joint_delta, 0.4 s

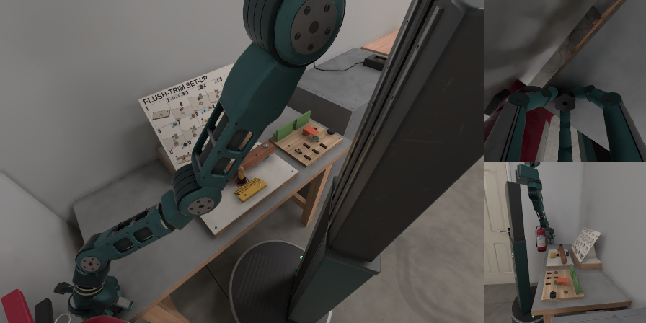R joints -41 27 47 29 -42 133, 423 350 2, 0 0 -100, -31 -95 0, 31, tips 0 -23 153, 21 12 152, -21 12 153. Torso joints 828. Base. Camera 17 343 709, 27 -63 -72, -94 -35 -5

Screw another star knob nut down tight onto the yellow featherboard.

R500500499500500500482t500505498i496498499m505498499 B500500500
